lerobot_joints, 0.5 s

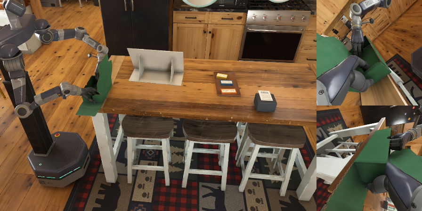R joints 64 25 -83 104 42 -55 -77, 508 -106 17, 67 -9 -74, 9 100 -3, 20, tips 17 40 124, 18 52 119, 4 98 125, -15 97 122, -27 97 106. L joints 47 74 -97 80 115 -60 -73, 485 117 42, 4 -10 -99, 4 99 -10, 4, tips 10 -32 124, 22 -51 121, 8 -51 122, -10 -44 54, -22 -42 51. Torso joints 657. Base. Camera 1146 -1554 1170, -10 78 -62, 99 11 -2
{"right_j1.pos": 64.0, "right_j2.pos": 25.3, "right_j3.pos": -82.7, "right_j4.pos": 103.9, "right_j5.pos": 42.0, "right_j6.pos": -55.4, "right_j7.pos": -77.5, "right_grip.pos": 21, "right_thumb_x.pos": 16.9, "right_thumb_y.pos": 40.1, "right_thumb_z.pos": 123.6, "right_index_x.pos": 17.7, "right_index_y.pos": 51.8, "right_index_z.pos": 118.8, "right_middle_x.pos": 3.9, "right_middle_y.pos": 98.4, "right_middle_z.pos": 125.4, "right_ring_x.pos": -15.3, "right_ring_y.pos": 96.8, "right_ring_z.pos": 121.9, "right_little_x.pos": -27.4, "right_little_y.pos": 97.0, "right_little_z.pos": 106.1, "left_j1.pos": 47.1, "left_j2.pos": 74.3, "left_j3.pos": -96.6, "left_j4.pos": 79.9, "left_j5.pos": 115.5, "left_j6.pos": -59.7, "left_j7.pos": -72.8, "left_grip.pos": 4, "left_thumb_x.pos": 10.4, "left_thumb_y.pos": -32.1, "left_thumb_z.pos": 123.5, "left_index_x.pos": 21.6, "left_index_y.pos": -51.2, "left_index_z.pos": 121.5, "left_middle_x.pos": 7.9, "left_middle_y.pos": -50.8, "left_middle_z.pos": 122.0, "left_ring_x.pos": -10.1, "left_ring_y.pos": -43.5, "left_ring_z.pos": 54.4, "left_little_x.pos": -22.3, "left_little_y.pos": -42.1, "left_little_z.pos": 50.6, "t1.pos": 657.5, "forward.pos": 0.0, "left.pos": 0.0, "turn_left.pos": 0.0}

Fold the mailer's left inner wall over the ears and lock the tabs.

{"right_j1.pos": 64.2, "right_j2.pos": 25.6, "right_j3.pos": -82.7, "right_j4.pos": 103.3, "right_j5.pos": 42.9, "right_j6.pos": -55.0, "right_j7.pos": -78.4, "right_grip.pos": 45, "right_thumb_x.pos": 19.8, "right_thumb_y.pos": 22.5, "right_thumb_z.pos": 121.6, "right_index_x.pos": 15.7, "right_index_y.pos": 64.2, "right_index_z.pos": 121.0, "right_middle_x.pos": 3.9, "right_middle_y.pos": 98.3, "right_middle_z.pos": 125.9, "right_ring_x.pos": -15.6, "right_ring_y.pos": 96.5, "right_ring_z.pos": 122.0, "right_little_x.pos": -27.1, "right_little_y.pos": 99.0, "right_little_z.pos": 105.5, "left_j1.pos": 46.1, "left_j2.pos": 73.5, "left_j3.pos": -96.3, "left_j4.pos": 77.3, "left_j5.pos": 116.9, "left_j6.pos": -61.2, "left_j7.pos": -73.1, "left_grip.pos": 0, "left_thumb_x.pos": 19.8, "left_thumb_y.pos": -72.8, "left_thumb_z.pos": 101.5, "left_index_x.pos": 20.4, "left_index_y.pos": -42.6, "left_index_z.pos": 116.9, "left_middle_x.pos": 4.8, "left_middle_y.pos": -39.8, "left_middle_z.pos": 115.0, "left_ring_x.pos": -10.2, "left_ring_y.pos": -43.3, "left_ring_z.pos": 56.4, "left_little_x.pos": -21.8, "left_little_y.pos": -42.2, "left_little_z.pos": 50.8, "t1.pos": 657.0, "forward.pos": 0.1, "left.pos": 0.0, "turn_left.pos": 0.0}
